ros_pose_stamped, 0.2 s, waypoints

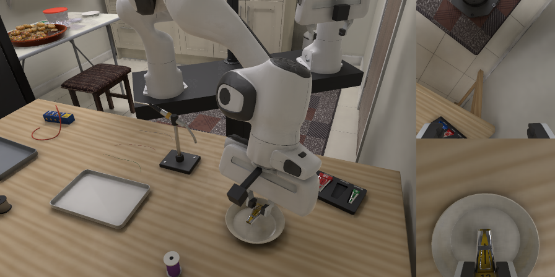R 829 -250 48, 15 -21 -97, -81 -58 0, 20. L 448 94 250, 0 0 -100, 0 100 0, 80. Camera 1223 -423 514, -80 16 -57, 23 97 -5
right_pose: {position: {x: 0.8295, y: -0.2500, z: 0.0484}, orientation: {x: 0.882, y: -0.452, z: 0.116, w: 0.060}}
right_gripper: {position: 0.0200}
left_pose: {position: {x: 0.4480, y: 0.0942, z: 0.2504}, orientation: {x: 0.000, y: -1.000, z: 0.000, w: 0.000}}
left_gripper: {position: 0.0800}

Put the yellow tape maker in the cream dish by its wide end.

right_pose: {position: {x: 0.8295, y: -0.2499, z: 0.0484}, orientation: {x: 0.883, y: -0.452, z: 0.117, w: 0.059}}
right_gripper: {position: 0.0148}
left_pose: {position: {x: 0.4480, y: 0.0948, z: 0.2506}, orientation: {x: 0.000, y: -1.000, z: 0.000, w: 0.000}}
